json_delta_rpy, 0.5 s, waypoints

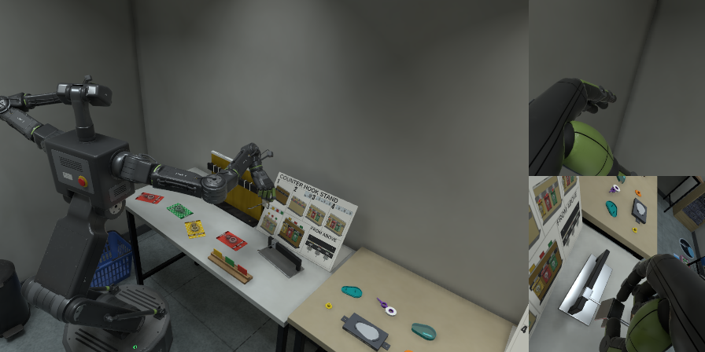R 354 -627 987, -4 -1 -100, -41 -91 3, 12, tips 17 28 107, 18 64 108, 6 45 63, -10 43 56, -22 42 51. L 426 330 1274, 83 -22 -51, -43 -83 -35, 96, tips 15 12 123, 21 -106 124, 4 -106 125, -13 -107 122, -28 -104 102. Base. Camera -870 -1171 1829, 80 36 -47, 44 -90 5

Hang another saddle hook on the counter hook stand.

{"right": {"position": {"x": 99.4, "y": 143.9, "z": 40.4}, "rotation": {"roll": 0.8, "pitch": -2.3, "yaw": 6.4}, "grip": 0.00, "thumb": {"thumb_x": -0.1, "thumb_y": 4.4, "thumb_z": -2.1}, "index": {"index_x": 1.0, "index_y": -5.9, "index_z": -2.3}, "middle": {"middle_x": 0.0, "middle_y": 0.0, "middle_z": -0.1}, "ring": {"ring_x": -0.1, "ring_y": 0.2, "ring_z": -0.1}, "little": {"little_x": 0.7, "little_y": -0.8, "little_z": 0.7}}, "left": {"position": {"x": 1.1, "y": 0.9, "z": -0.9}}, "base": {"forward": -0.1, "left": 0.0, "turn_left": 0.0}}
